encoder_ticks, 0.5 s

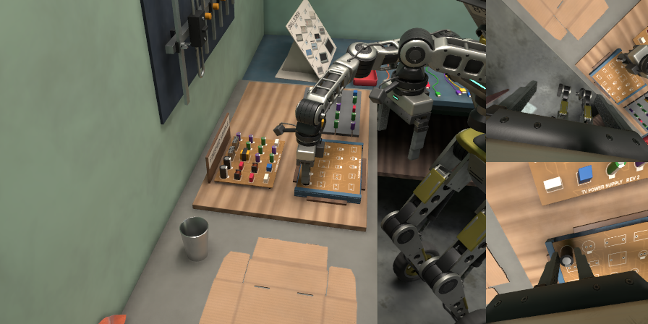R joints 94 3 -105 43 -76 82 -109, 582 -51 69, 0 0 -100, -52 -85 0, 29. L joints 134 27 -119 70 -52 99 -144, 490 191 326, 0 0 -100, 0 -100 0, 110. Torso joints 342. Base. Camera 1054 882 905, -23 -76 -60, -95 32 -3
3114,2080,853,2541,1178,2986,805,29,3578,2359,694,2848,1456,3169,407,110,342,0,0,2048

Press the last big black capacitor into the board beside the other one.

3195,2201,863,2724,1194,3019,984,38,3578,2359,694,2849,1456,3169,407,110,342,0,0,2048
